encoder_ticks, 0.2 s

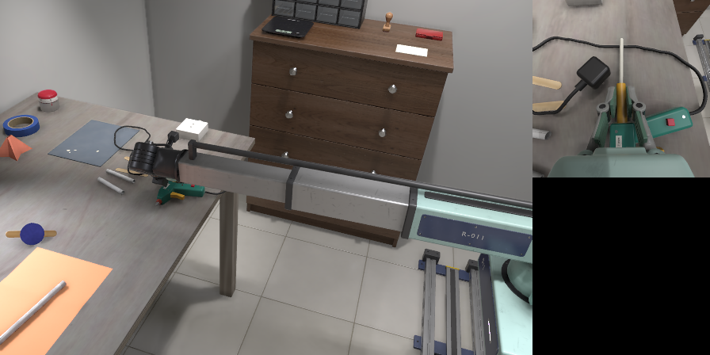R joints -1 88 245 251 -45 -89 -88, 1003 -152 22, -1 -71 -71, -100 1 0, 15. Torso joints 478. Base. Camera 461 879 855, 21 -79 -58, -95 -30 6
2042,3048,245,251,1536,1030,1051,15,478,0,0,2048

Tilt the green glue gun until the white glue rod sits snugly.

2058,3066,243,249,1614,1031,1020,0,478,0,0,2048
